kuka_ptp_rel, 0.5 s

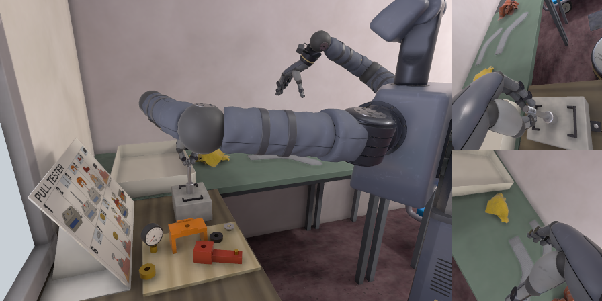R joints 111 47 -75 112 81 -97 64, 500 -169 365, 0 0 -100, 100 0 0, 96, tips 15 -12 123, 21 106 124, 4 106 125, -13 107 122, -28 104 102. L joints 101 57 -100 75 131 -79 -73, 554 318 191, 0 1 -100, -6 100 1, 8, tips 15 -35 124, 24 -59 125, 7 -59 125, -10 -43 56, -22 -42 50. Torso joints 608. Base. Camera -125 812 505, 68 -66 -32, -70 -71 -1

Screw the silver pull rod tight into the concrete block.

R: PTP_REL {A1 0.08, A2 -0.07, A3 0.04, A4 -0.13, A5 0.07, A6 -0.07, A7 -0.07}
L: PTP_REL {A1 10.63, A2 10.35, A3 -9.98, A4 23.97, A5 -29.33, A6 24.07, A7 64.63}
L: GRIP(7.4)
L: SET_middle({middle_x 0.1, middle_y 1.2, middle_z -0.7})
SET_torso({t1 -0.9})
